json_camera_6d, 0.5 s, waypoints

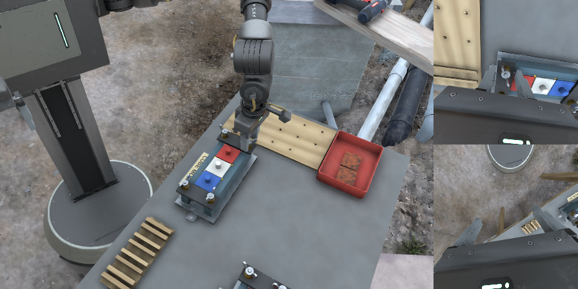R -456 -21 771, -1 64 77, 85 -40 34, 110. L 93 -9 1030, -1 65 76, -57 62 -54, 42. Base. Camera 1716, 1 -64 -76
{"right": {"position": [-0.456, -0.021, 0.771], "rotation": [-0.527, -0.652, 0.545, 0.850, -0.400, 0.343], "gripper": 0.110}, "left": {"position": [0.093, -0.009, 1.030], "rotation": [0.821, 0.441, -0.363, -0.571, 0.622, -0.535], "gripper": 0.042}, "base": [0.000, 0.000, 0.000]}

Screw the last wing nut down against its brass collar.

{"right": {"position": [-0.456, -0.021, 0.771], "rotation": [-0.527, -0.651, 0.546, 0.850, -0.399, 0.345], "gripper": 0.110}, "left": {"position": [0.092, -0.010, 1.030], "rotation": [0.809, 0.454, -0.374, -0.588, 0.613, -0.528], "gripper": 0.000}, "base": [0.000, 0.000, 0.000]}
